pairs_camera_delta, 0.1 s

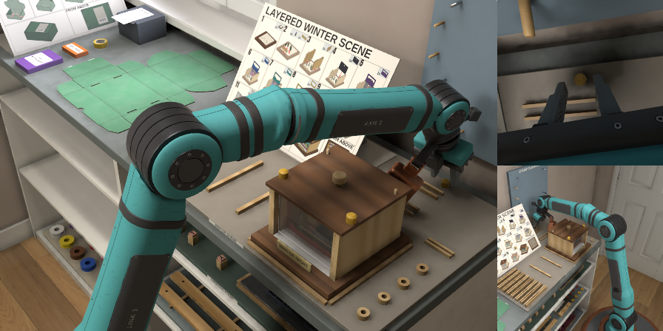R 425 22 1388, 27 59 76, 72 40 -57, 38. Base. Camera 875, -1 -81 -58

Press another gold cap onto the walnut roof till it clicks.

position x=+5 y=+8 z=+12 | base forward=+0 left=+0 turn_left=+0.0
